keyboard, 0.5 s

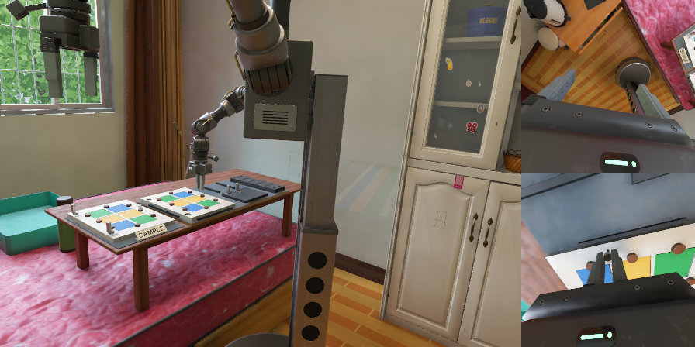R -268 490 1680, 0 100 0, 78 0 -62, 13. L -345 25 688, 0 100 0, 4 0 100, 110. Base. Camera 1337, 1 24 97, 100 -5 0

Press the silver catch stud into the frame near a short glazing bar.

R> f14 x13
